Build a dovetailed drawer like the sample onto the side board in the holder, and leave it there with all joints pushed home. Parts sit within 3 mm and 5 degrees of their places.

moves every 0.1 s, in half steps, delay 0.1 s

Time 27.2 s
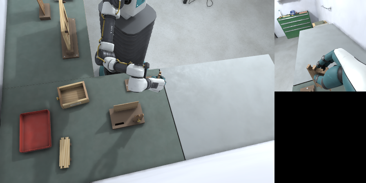C567 R558742378521571567596500471008t516535624i524558625m506558625r490541560l479541555e479744407

R459538528500482500500
R450548535500478500500
R439560544502472500500
R430568549502470500500
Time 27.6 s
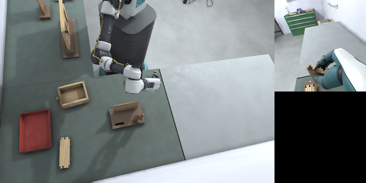C567 R549751383512571570599500483008t516535624i524558625m506558625r490541560l479541555e468745410

R426572552502468500500
R426572552500466500500
R428572552500466500500
R432572549500468500500
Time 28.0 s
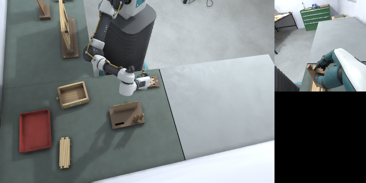C567 R534765393497570571600500505008t516535624i524558625m506558625r490541560l479541555e457745414

R447568540502474500500
R463564528502482500500
R480554516500490500500
R491544507
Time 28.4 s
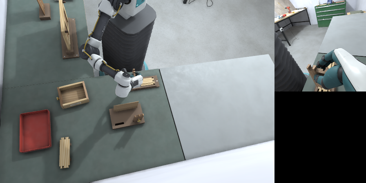C567 R524778399486570571598499520008t516535624i524558625m506558625r490541560l479541555e455748417

R498524504
hold
hold
hold
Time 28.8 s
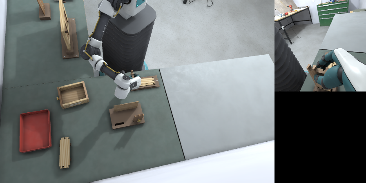C567 R523784400485570570598499522008t516535624i524558625m506558625r490541560l479541555e455751419

hold
R502496500
hold
hold
R502498502
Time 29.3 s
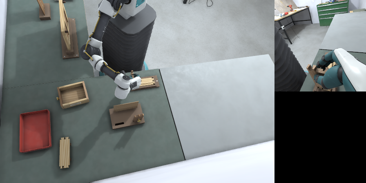C567 R523784400485570570598499522008t516535624i524558625m506558625r490541560l479541555e456751419

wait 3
R500498500
R498500500
R498502500
R498502502
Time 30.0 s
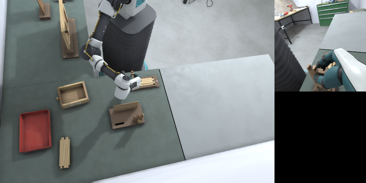C567 R523785399485570570598499522008t516535624i524558625m506558625r490541560l479541555e456751419

R500500502
R502500502
hold
hold
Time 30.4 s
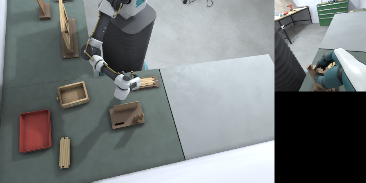C567 R523785399485570570598499521008t516535624i524558625m506558625r490541560l479541555e456752419

R500498502
R500500502
hold
R502500504
R502500502
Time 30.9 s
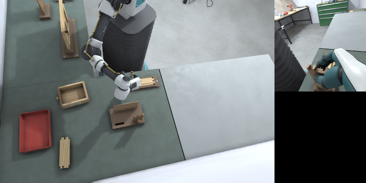C567 R523786399485570570598499522008t516535624i524558625m506558625r490541560l479541555e456752419

R500502502t500506499i499496499m500497500
hold
hold
hold
